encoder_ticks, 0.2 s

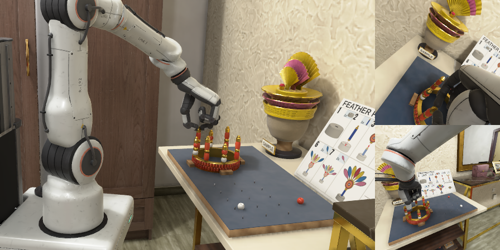R joints -62 -7 121 -52 54 56, 362 400 125, 0 1 -100, 97 25 0, 0, tips 21 51 155, 28 78 158, 9 64 99, -14 59 88, -31 58 79. Torso joints 367. Camera 378 -963 527, -4 96 -27, 100 6 6
1337,1966,3421,1457,2662,2681,0,21,51,155,28,78,158,9,64,99,-14,59,88,-31,58,79,367

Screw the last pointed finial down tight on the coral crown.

1336,1967,3420,1456,2661,2684,0,27,56,152,27,73,154,9,64,98,-14,59,88,-31,58,79,367
